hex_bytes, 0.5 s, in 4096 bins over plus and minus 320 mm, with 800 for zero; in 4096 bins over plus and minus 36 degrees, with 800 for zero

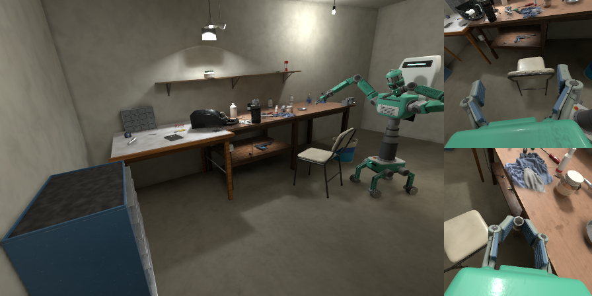R 1290 463 2900, -81 58 6, 7 0 100, 17. L 1564 319 2058, -67 43 60, 67 2 74, 116. Base. Camera 621, -3 33 94, 100 8 0

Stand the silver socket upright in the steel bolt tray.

7FC80B803805800807E6A80780A8088037FB8060008014447B5
